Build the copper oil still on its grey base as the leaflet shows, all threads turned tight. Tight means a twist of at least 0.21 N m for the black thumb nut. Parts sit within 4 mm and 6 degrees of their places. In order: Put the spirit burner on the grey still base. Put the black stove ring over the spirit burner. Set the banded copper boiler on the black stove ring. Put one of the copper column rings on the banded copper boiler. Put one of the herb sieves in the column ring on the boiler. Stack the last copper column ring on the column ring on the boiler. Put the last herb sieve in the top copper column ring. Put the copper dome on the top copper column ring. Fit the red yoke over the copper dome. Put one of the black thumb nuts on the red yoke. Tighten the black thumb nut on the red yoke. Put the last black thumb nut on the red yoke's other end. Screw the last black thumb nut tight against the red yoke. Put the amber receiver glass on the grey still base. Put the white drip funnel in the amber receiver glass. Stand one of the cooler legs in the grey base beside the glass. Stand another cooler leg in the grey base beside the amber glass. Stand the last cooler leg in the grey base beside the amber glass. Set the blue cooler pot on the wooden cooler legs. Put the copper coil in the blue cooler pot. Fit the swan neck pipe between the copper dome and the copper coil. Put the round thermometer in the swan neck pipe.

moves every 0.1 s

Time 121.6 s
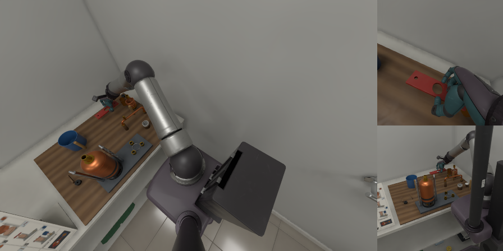C560 R362680386482595475419500558024t517521607i516574608m506545563r490542556l478542550e457579347

B470532500
B462540500
B458544500
B458545500
B460543500
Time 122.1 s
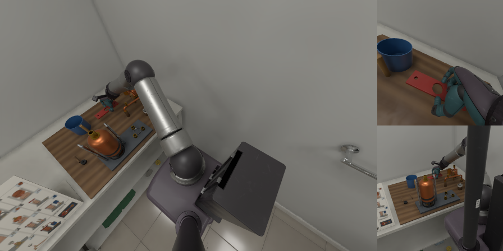C559 R362679387482595475419500558024t517521607i516574608m506545563r490542556l478542550e456579351

B465538500
B472530500
B482520500
hold
hold
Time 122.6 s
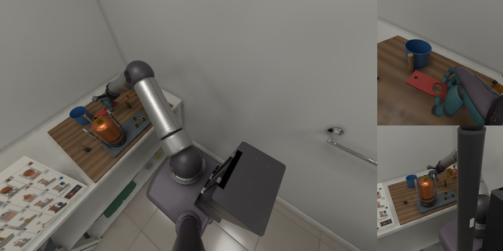C559 R362679387482595475419500558024t517521607i516574608m506545563r490542556l478542550e456580349

hold
hold
hold
hold
hold
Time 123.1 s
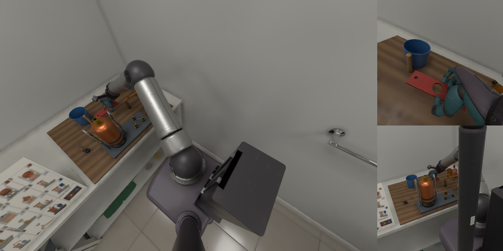C559 R362679386482595475419500558024t517521607i516574608m506545563r490542556l478542550e457579348

hold
R505479493
R509458484499500501500
R516437472
R522429461498499501500
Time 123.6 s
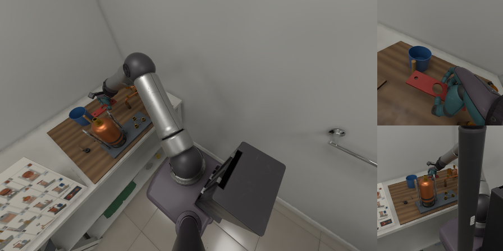C559 R365667381481595475419500559024t517521607i516574608m506545563r490542556l478542550e460571344

R526427454498499501500
R528427450498499501500
R530429447498499501500
R532432443498499501500
R534438439498499501500
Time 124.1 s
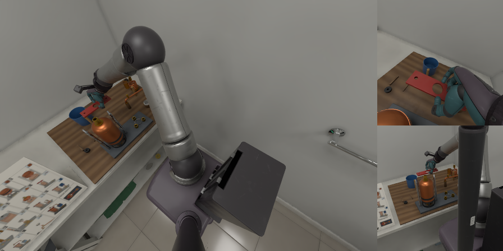C559 R376640362480594472418499558024t517521607i516574608m506545563r490542556l478542550e473547328

R536444435497499501500t500520492r500501500
R538450432
R537459433497499501500
R531481446
R522502463
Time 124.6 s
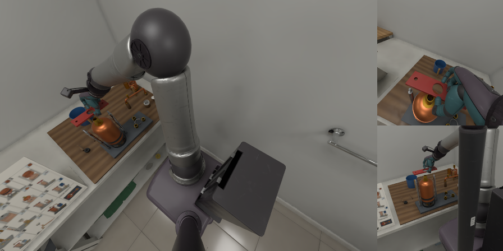C559 R388624338478593470418499557024t515521607i516574608m506545563r490543556l478542550e489532305

R512511480
hold
R502503497
hold
hold
hold
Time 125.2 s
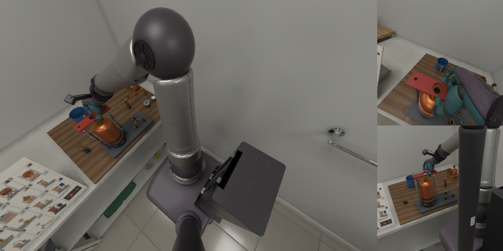C559 R390627335479593469418500557024t515521607i516574608m506545563r490543556l478542550e490531303

hold
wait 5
R501501500501502499500
R500502500503503499500
R500504500503503499500
R500505500
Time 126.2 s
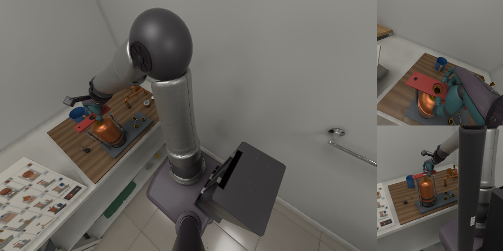C559 R390628335479594472419500559024t515521607i516574608m506545563r490543556l478542550e489531302

R501506500
R501507500
R501507500
R501507499
R502506499500499500500
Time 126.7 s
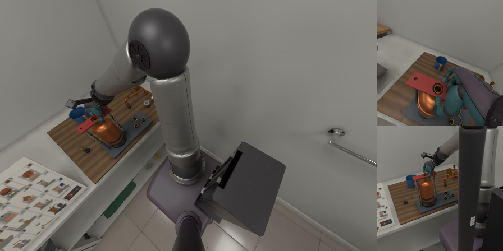C559 R390631335479594472420499559024t515521607i516574608m506545563r490543556l478542550e488531304

R502505500
R502505500500500500500
R501505500500502500500
R501505499
R501505499500501500500
